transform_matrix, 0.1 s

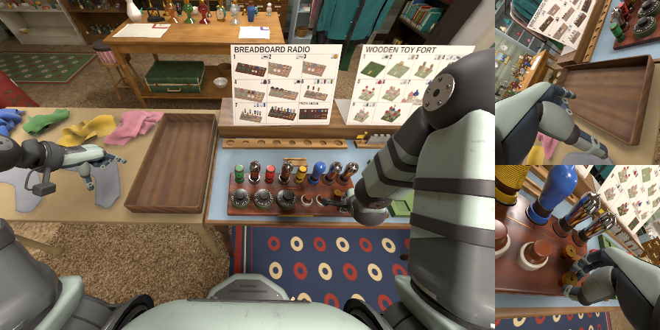R 391 -309 813, 0 0 -100, 85 -53 0, 17, tips 13 24 104, 20 55 105, 5 53 105, -8 34 49. L 402 387 975, 0 0 -100, -86 50 0, 61, tips 12 11 103, 13 -89 104, 5 -36 62, -9 -34 55. Base. Camera 126 8 1397, 59 1 -80, 2 -100 1
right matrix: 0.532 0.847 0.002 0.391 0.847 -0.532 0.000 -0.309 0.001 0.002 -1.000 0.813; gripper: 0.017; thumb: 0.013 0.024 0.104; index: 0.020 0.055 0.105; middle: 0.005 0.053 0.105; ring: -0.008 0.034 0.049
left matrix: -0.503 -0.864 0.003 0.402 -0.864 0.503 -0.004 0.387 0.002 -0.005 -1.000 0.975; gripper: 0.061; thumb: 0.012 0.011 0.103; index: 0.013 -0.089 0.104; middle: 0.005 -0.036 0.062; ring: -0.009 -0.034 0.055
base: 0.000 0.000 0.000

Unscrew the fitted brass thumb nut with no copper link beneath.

right matrix: 0.295 0.955 0.001 0.392 0.955 -0.295 -0.001 -0.309 -0.001 0.001 -1.000 0.813; gripper: 0.002; thumb: 0.014 0.036 0.101; index: 0.019 0.047 0.103; middle: 0.005 0.049 0.103; ring: -0.008 0.035 0.048
left matrix: -0.503 -0.864 0.002 0.402 -0.864 0.503 -0.005 0.387 0.004 -0.004 -1.000 0.975; index: 0.013 -0.090 0.104
